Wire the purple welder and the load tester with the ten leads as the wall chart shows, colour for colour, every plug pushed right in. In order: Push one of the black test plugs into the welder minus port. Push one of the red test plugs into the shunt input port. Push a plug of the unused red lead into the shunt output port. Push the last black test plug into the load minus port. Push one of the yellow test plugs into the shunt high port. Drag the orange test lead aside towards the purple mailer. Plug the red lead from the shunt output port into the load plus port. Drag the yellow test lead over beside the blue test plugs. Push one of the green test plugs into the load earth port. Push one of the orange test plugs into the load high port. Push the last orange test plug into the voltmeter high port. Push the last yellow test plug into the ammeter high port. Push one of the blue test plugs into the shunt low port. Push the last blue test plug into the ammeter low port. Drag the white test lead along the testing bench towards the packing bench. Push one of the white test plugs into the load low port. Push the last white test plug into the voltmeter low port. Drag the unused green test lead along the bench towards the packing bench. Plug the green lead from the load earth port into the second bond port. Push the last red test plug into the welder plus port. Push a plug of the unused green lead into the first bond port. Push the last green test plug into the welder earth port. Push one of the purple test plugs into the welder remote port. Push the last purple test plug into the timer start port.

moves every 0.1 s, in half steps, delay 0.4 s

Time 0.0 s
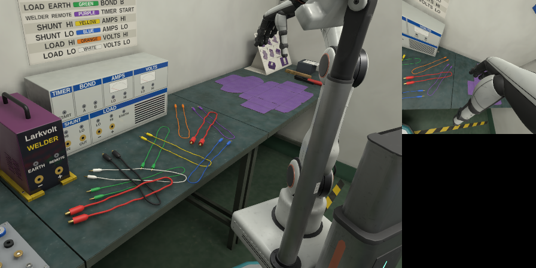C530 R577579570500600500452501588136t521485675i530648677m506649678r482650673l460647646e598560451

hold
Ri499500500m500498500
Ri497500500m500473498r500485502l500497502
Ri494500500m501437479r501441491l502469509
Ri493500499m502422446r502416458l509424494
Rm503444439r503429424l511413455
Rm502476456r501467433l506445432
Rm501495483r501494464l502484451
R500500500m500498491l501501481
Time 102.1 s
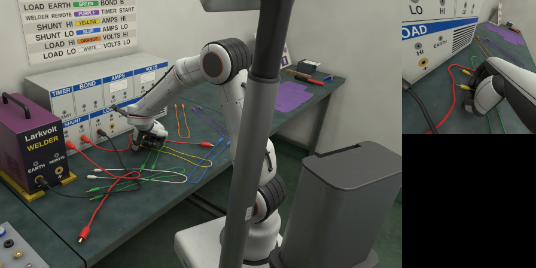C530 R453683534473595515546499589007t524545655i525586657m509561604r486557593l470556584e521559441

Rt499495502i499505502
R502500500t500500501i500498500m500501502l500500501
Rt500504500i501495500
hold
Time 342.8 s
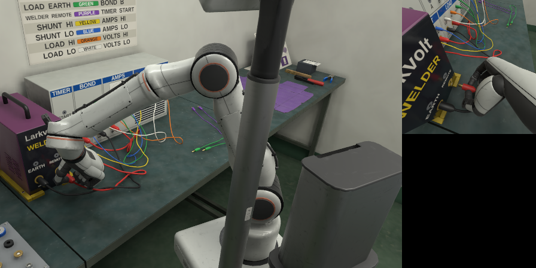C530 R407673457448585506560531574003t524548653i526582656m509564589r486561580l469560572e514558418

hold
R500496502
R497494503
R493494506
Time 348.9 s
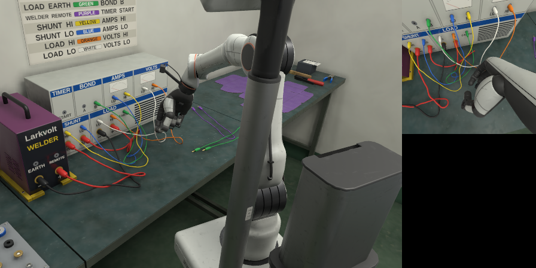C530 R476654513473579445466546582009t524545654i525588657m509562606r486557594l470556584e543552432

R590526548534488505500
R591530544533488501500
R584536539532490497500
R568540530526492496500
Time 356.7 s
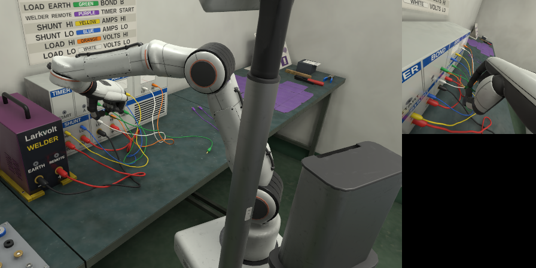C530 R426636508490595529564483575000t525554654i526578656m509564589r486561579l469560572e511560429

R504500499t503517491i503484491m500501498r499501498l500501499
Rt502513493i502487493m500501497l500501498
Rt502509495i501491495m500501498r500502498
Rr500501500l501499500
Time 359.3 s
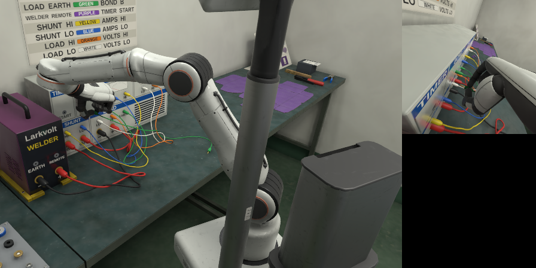C530 R414639517491595530564483574000t526553654i526578656m509564588r486562579l469560571e498569434

Rt503510495
Ri500491495m499500500
Rm500499501l501500501
hold
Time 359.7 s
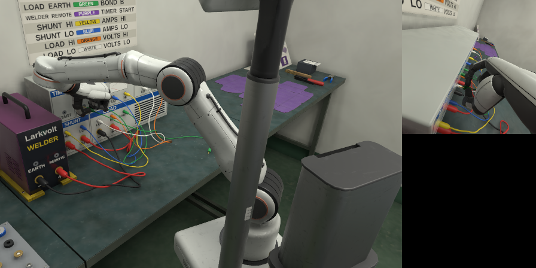C530 R410639519490595531564483574000t525553654i534577656m509564588r486561579l469560572e495572436

hold
hold
hold
hold
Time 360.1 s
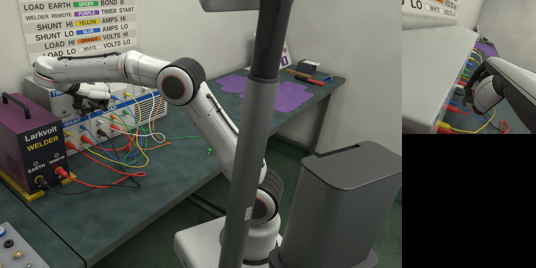C530 R410639520490595531564483575000t525553654i527578656m509564588r486562579l468560571e495572436

hold
R500498500500498498500
R495500503497498497500
R493500506
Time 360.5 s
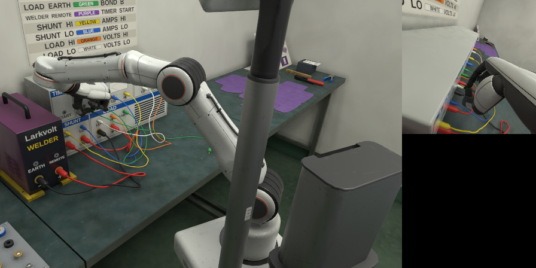C530 R410639519490595531564483575000t525553654i527578656m509564589r486562579l469560572e495572436

R493500506
R495496505
R495498505
R497498505
Rt504513493i501488493
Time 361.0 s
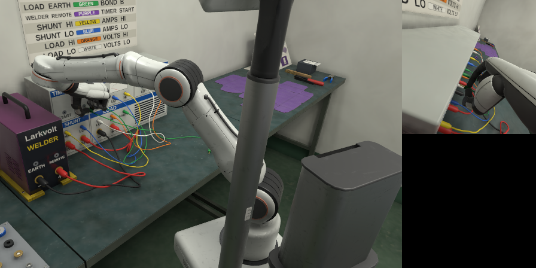C530 R409640520491595529563482575000t525553654i527578656m509564589r486562579l469560572e494574437

Rt505515492i502486492
Rt504518490i502484490
Rt504520489i503482489
Rt504522487i501479486
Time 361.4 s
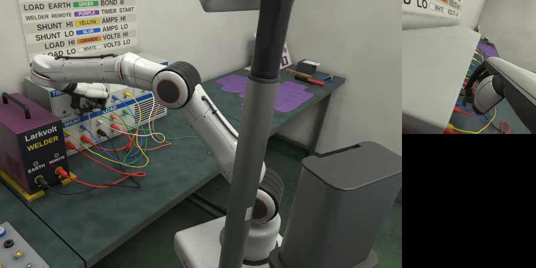C530 R408640521491595529564483575000t525553654i527578657m509564589r486562579l469560572e492575438

R498494498t504523487i499477484
R500496500t504521488i502480487
R501500504t505523486i505479486
hold
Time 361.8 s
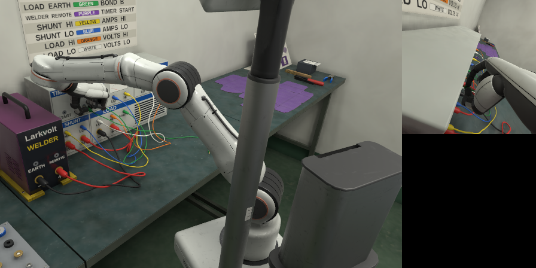C530 R408640522491595529564483575000t527554654i533578657m509564589r486562579l469560572e492575438

hold
hold
R501500504503500503500
R499500506508498509500
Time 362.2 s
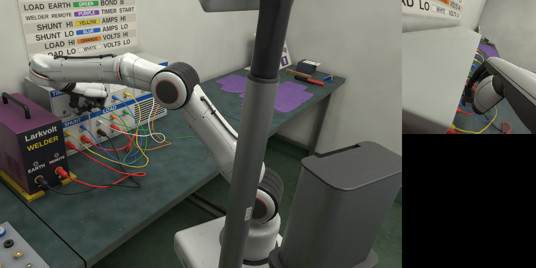C530 R407639521491595529563483575000t526554654i526578656m509564589r486562579l469560572e492576438

R497498507508500510500
R495496507506504509500
R494496510503506505500
R492496510503508503500
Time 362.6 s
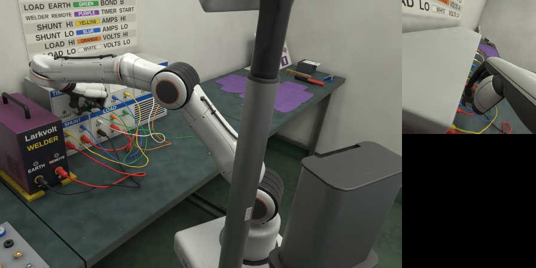C530 R407639522490595530563482575000t526554654i526578656m509564589r486562579l469560572e492576438

R490496512502508502500
R490500512502508500500
R490500512502508502500t504523487i505478486
R489500515500508502500
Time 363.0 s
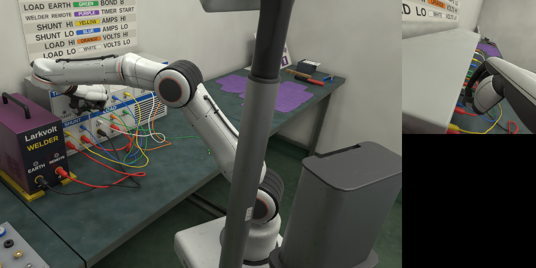C530 R406639522485592535566483573000t525554654i526578656m509564589r486562579l469560572e493574437

R489500515
R493500514500502500500
hold
hold
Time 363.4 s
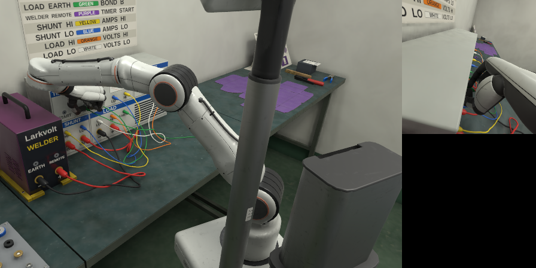C530 R405639523486592537570483569000t524554654i526579656m509564589r486562579l469560572e490578438

R494502511
hold
R493500514
R493500514502502500500
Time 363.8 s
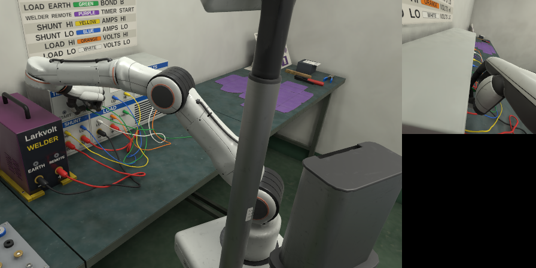C530 R404639523486592537572483567000t521554653i526579656m509564589r486562579l469560572e489579438

R491500516502504500500
R491500514
R493500514500502500500
hold
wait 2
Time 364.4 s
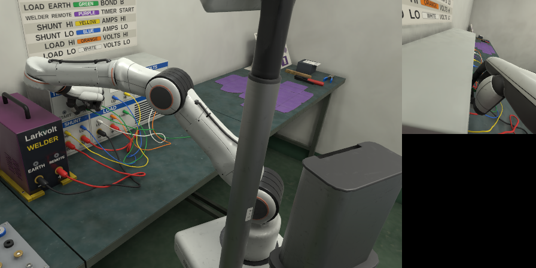C530 R404639524487592538573483566000t520555653i526579656m509564589r486562579l469560572e488580439

R502500510499484496500t506516492i504483490
R507500505497470495500t502505498i501495498
R509500502497478497500t500499500i500501500
R506502501498492498500t499499500i500502500
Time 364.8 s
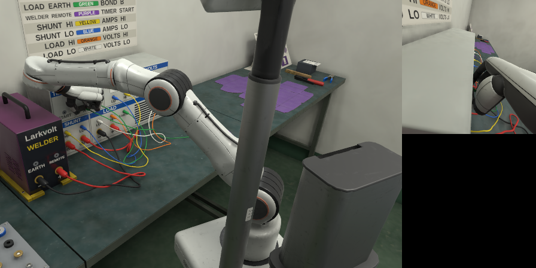C530 R403639524487592538574483565000t519555653i526579656m509564589r486562579l469560572e487581439

Rt499498500i500503500
Rt499498500
R509504496t500494500i499506500m500499503r500499502l500499502
R516504490t503494501i499505500m500499508r500497506l501498505
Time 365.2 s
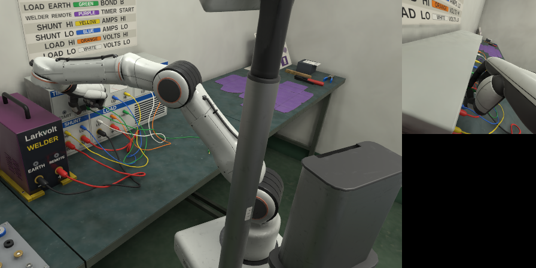C530 R404639524484592535563482575000t520553654i526580656m509564589r486562579l469560572e493575437

R519502486t505494501m500499508r500497510l502496506
R517502486t504499501m499500509r500498505l501499506
Rm499500504r500500503l500499503
Rm500500503r500500503l500500502
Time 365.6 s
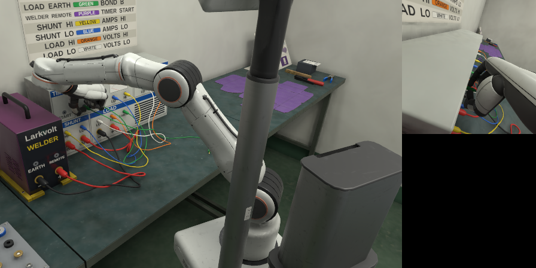C530 R405640524485593534563482575003t520549653i525584656m509563590r486561580l468559573e493574437

Ri500499500m500500503l500500502
Rt500505500i500495500m500500506r500498506l501499505
hold
Ri500495500m500500503r500499503
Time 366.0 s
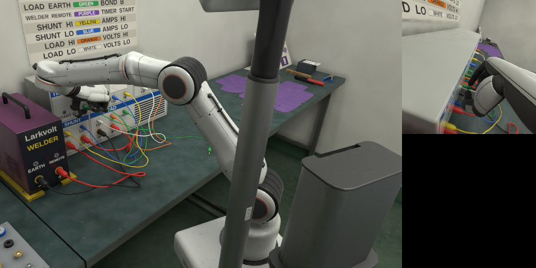C530 R407640522484592535563482575007t524546655i525587657m509562599r486559588l469557579e496572436

Rt501503500i501495500
Ri501495500
R504498499t501502498i501496497r500500499
Rt501511493i502488492m500500497r500501496l500501497
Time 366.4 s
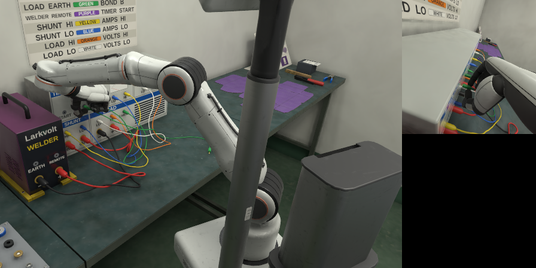C530 R407640522484593535563482575001t524551655i525583657m509562605r486557594l470555584e496572436

Rt503520488i504480487m500499495r500500496l501500496
Rt503523488i505478487r500500496l501501496
Rm500500495r500500496l501501496
Rt503522489m500500495r500500496
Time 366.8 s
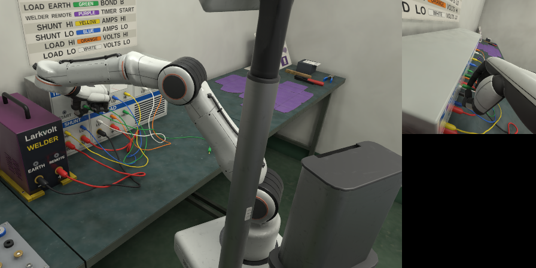C530 R407640522484593535563483575000t525551654i526580657m509562605r486557594l470555584e496572436

Rt503518491i504482490r500501496l501501497
Rt502514494i503485493m500500496r500501496l500501497
R500496500500502502500t501510496i502489495m500500496r499501496l500501497
R498496502500506502500t501509496i502490495m500500496r499501496l500501497
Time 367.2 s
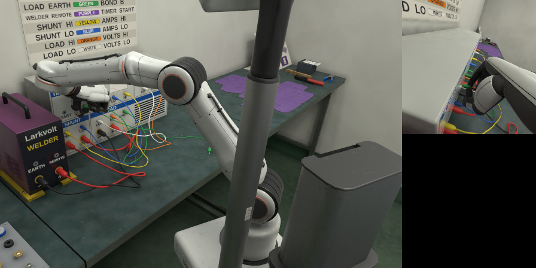C530 R408640522485593535563482575000t525554653i526579655m509561599r486557588l470557579e496572436

R497498503502508502500t502511495i502487493m500500496r499501496l500501497
R495498505502508500500t503514493i503485491m500501497l500501497
R493498506500508500500t504517492i504483490m500502498r500502498
R491498508500508502500t504519490i504481488
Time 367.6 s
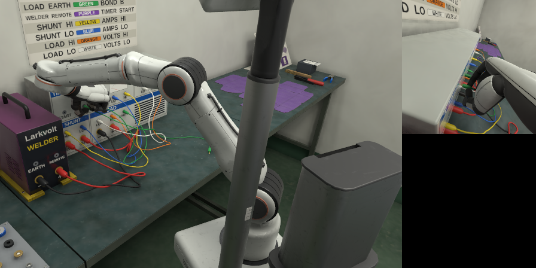C530 R407640522484592535564483575000t524553653i526579656m509561593r486558583l470558575e496572436

R492498510500506502500t505521490i504479487m500502499r500502499
R490498510502506500500t506522489i505478486
Rt506521489
Ri504477486
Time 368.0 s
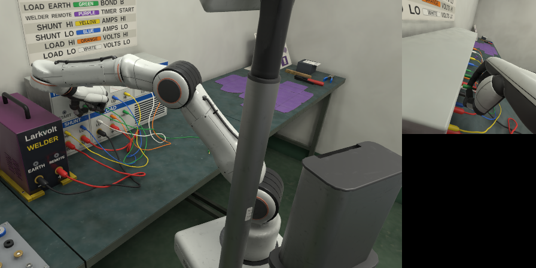C530 R407640522486592536569483570000t523554653i526579656m509563590r486559580l469559572e493575437

R497496507
hold
hold
R499496504498494498500t503511496i502488494
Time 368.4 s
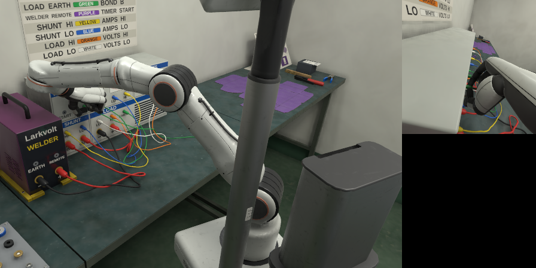C530 R406640523487592538572482567000t522555652i526580656m509564589r486561579l469559572e490577438

R501494504498488498500t501500500i500499500
R503494503498484498500t500499500i500501500
R502498502498486498500t500499499
R504498499500492498500t500499499i500501499
R505494497500496498500t501498499i500502499
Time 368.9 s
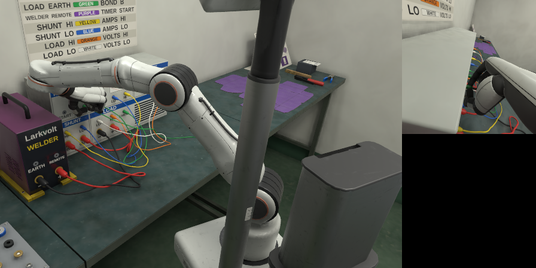C530 R406640523486592537570483569000t522554652i526580656m509564589r486561579l469559572e490577438

R513474485t502493502i499507500m500498506r500500504l501498505
R525456474498498498500t503492502i499508500m500497510r500498505l500498504
R543458472493494495500t502495502i499505500m500498512r500497510l501497508
R559474481488490490500t501499501i500501500m499500509l500499504
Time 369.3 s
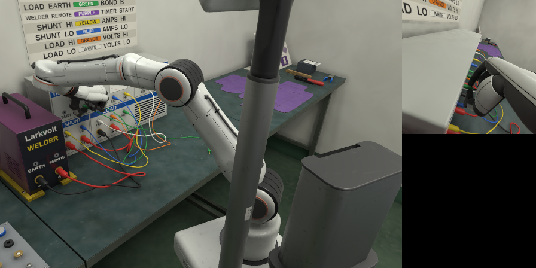C530 R406640523484592535564482575001t521551652i526582656m509564589r486561579l469559572e494573437

R572488501478480482500m499501506r500500505
R577496514468470476500r500500503l500500502
R579498524466464477500i500499500m500500503r500500503
R579498524467462479500l501500502
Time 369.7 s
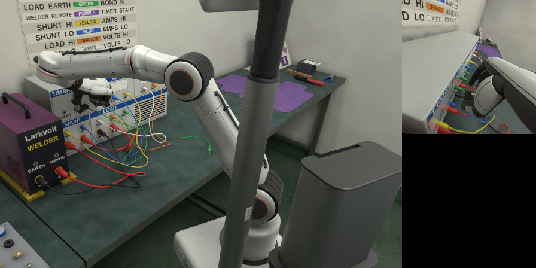C530 R412633518485594531561483578010t524544654i525589656m509561600r486558587l469556578e500568434

R579496524467460480500r500499502l501500502
R576496522470458484500l501500503
R576496520473456489500r500500501
R578498522474456493500l500499502
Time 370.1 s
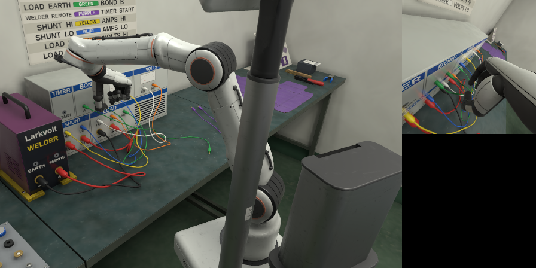C530 R429633520497600508539494592009t524545655i525589657m509562605r486558592l469556581e512561435

R578500522475456497500
R576506520475456499500
R576514518476458503500
R576522518477462507500
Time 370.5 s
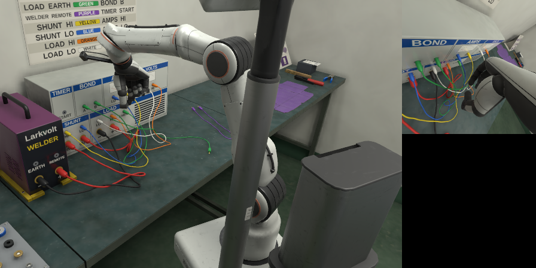C530 R446633523509599486508514599009t524545655i525589657m509561605r486557594l470556584e523557436

R578532518476464511500
R576538518476466513500
R575540517476466513500
R575540517479466515500
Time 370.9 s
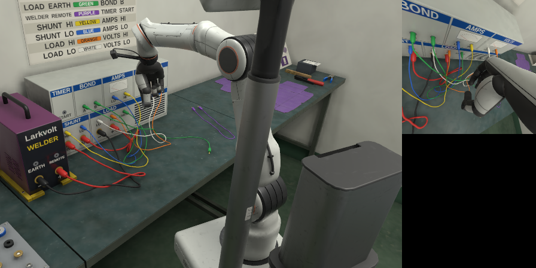C530 R462636527515594471476532592009t524545655i525589657m509561605r486557594l470555585e530555438

R578540518483464516500
R578538518485464516500
R580536520489462517500
R580534520492462520500
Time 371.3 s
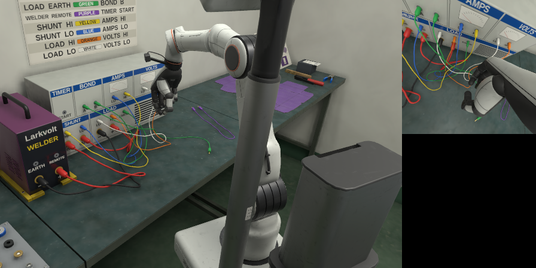C530 R478644530516589458450544574009t524545655i525589657m509561605r486557594l470555585e535556444

R580534518497462523500
R578532518499462525500
R575532517501462524500
R575534517505462525500
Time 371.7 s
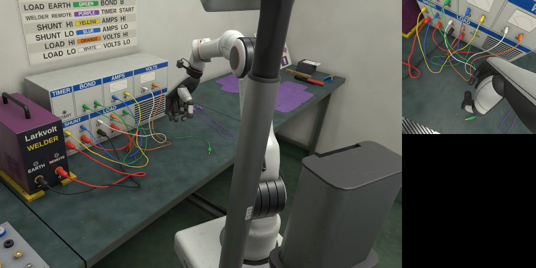C530 R494652534517587454426542552009t524545655i525589657m509561605r486557594l470555585e539559453

R573536515508466529500
R568538514510470528500
R555544511510474527500
R540546504509480521500
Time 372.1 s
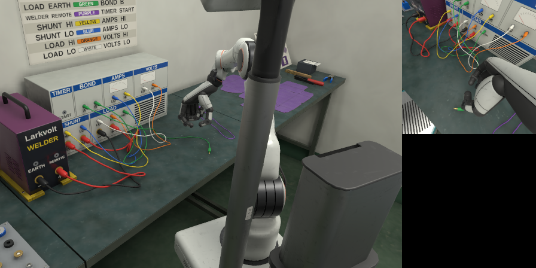C530 R511660539512590458407526528009t524545655i525589657m509561605r486557594l470555585e545563462

R524544497506488511500
R509536494
R503520493
hold
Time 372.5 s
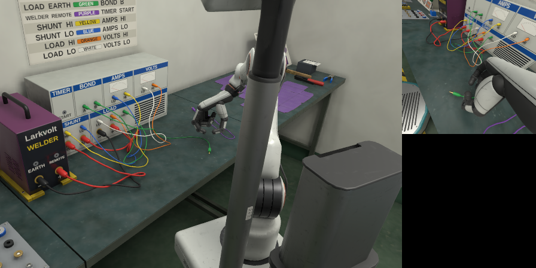C530 R523669542500594467400503509009t524545655i525589657m509561605r486557594l470555585e552569470

R500496498502500500500
hold
hold
hold
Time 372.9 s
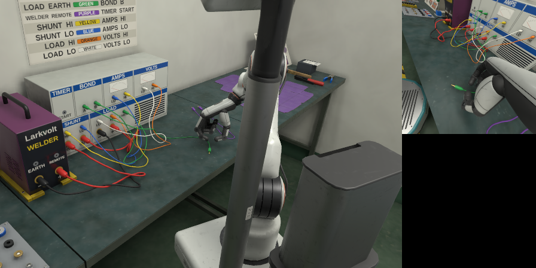C530 R525675542498595468400500505009t524545655i525589657m509561605r486557594l470555585e554571473

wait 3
R500498498
hold
hold
R496508482
R493518467500502500500
R492524461
R492522465
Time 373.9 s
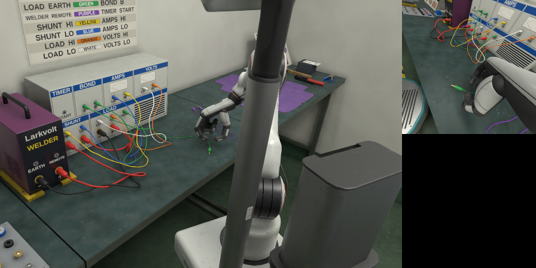C530 R525675542499595469400500505009t524545655i525589657m509561605r486557594l470555585e554571473

R495522478
R498520490
R500514498
R500510498
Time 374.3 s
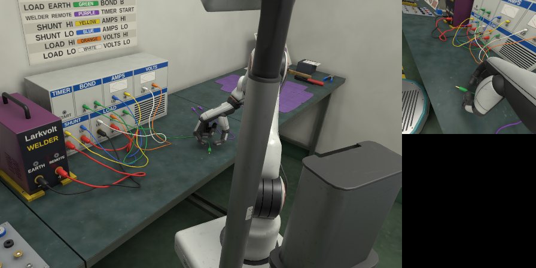C530 R524679537498595469400500506009t524545655i525589657m509561605r486557594l470555585e553569470

hold
hold
Rt500502500i500498500
Rt500504500i500496500
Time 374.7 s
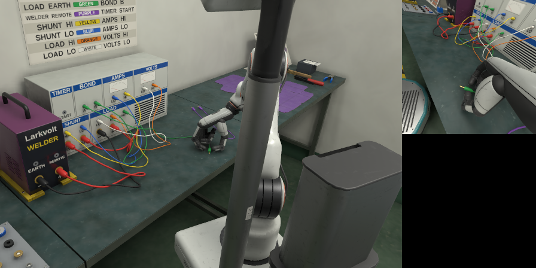C530 R523683534498595469400500506009t524545654i525589656m509561605r486557594l470555585e553569470

hold
Rt500503501i500496501
Rt500502501i501496501
Rt500502501i501496501
R502504498t499503500i500495500
Rt499503500i500495500
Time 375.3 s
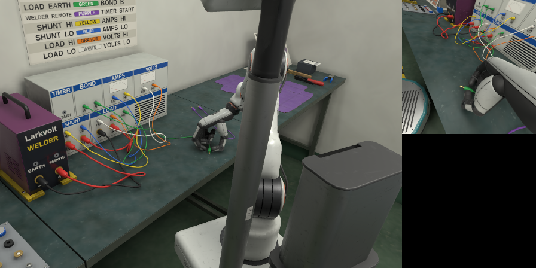C530 R523683534498595469400500506004t525548654i525586656m509561605r486557594l470555585e553569470

Rt499503500i500495500
Rt500499500i500499500
Rt501508496i502492495m500500498r500500498l501501498
Rt502517491i503484490m500499495r500500496l501501496
